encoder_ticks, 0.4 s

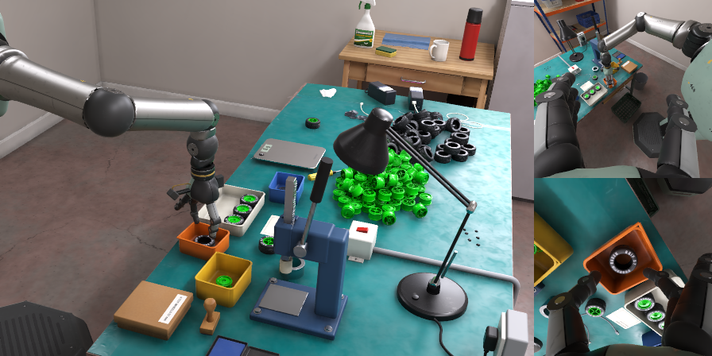R joints 82 59 -100 88 -72 -4 20, 522 -404 79, 1 0 -100, -16 99 0, 61, tips 0 -42 145, 23 101 130, 0 37 147, -23 101 130. L joints 158 59 -131 119 -8 53 -162, 414 69 615, -3 -87 -49, -99 7 -7, 126, tips 0 76 145, 23 -74 147, 0 -74 147, -23 -74 147. Torso joints 749. Camera 13 -1710 987, 41 78 -48, 89 -45 4
2977,2718,908,3052,1230,2002,2277,61,0,-42,145,23,101,130,0,37,147,-23,101,130,3849,2724,561,3406,1952,2648,202,126,0,76,145,23,-74,147,0,-74,147,-23,-74,147,749

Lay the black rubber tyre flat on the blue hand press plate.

2965,2716,906,3048,1243,1997,2273,63,0,-41,145,23,103,129,0,40,147,-23,103,129,3849,2724,561,3405,1952,2648,202,126,0,76,145,23,-74,147,0,-74,147,-23,-74,147,749
